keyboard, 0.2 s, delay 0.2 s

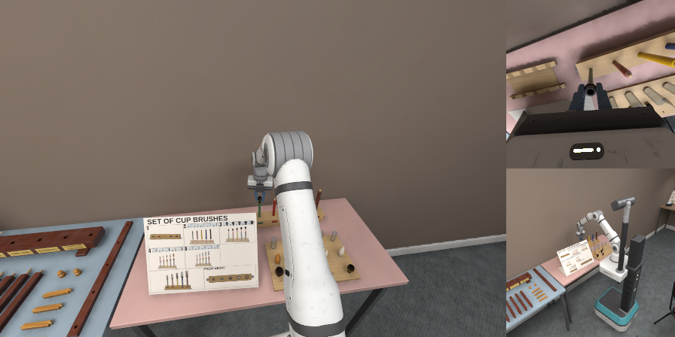R 32 638 685, -1 100 -1, 100 0 -9, 21. Base. Camera 819, 0 56 83, 100 0 0

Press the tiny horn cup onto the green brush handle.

> z15
